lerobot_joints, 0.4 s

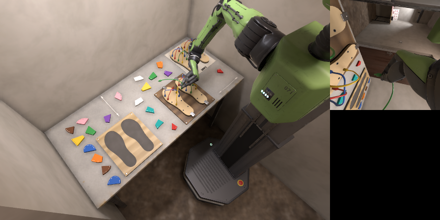R joints -63 54 75 70 -46, 136 -405 186, 90 8 -44, -3 99 10, 0, tips 15 40 125, 16 53 126, 6 44 67, -10 41 60. Torso joints 915. Base. Camera 586 113 1105, -27 -41 -87, -85 53 1
{"j1.pos": -62.8, "j2.pos": 53.5, "j3.pos": 75.0, "j4.pos": 69.9, "j5.pos": -46.1, "grip.pos": 0, "thumb_x.pos": 14.6, "thumb_y.pos": 39.8, "thumb_z.pos": 125.2, "index_x.pos": 16.3, "index_y.pos": 53.2, "index_z.pos": 126.1, "middle_x.pos": 6.5, "middle_y.pos": 43.8, "middle_z.pos": 67.5, "ring_x.pos": -10.3, "ring_y.pos": 41.1, "ring_z.pos": 59.7, "t1.pos": 914.7, "forward.pos": 0.0, "left.pos": 0.0, "turn_left.pos": 0.0}

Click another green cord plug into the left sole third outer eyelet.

{"j1.pos": -64.1, "j2.pos": 53.5, "j3.pos": 75.2, "j4.pos": 70.2, "j5.pos": -48.7, "grip.pos": 0, "thumb_x.pos": 15.5, "thumb_y.pos": 47.9, "thumb_z.pos": 122.5, "index_x.pos": 17.5, "index_y.pos": 45.3, "index_z.pos": 123.7, "middle_x.pos": 6.5, "middle_y.pos": 43.9, "middle_z.pos": 66.9, "ring_x.pos": -10.4, "ring_y.pos": 41.1, "ring_z.pos": 59.8, "t1.pos": 916.9, "forward.pos": 0.0, "left.pos": 0.0, "turn_left.pos": 0.0}
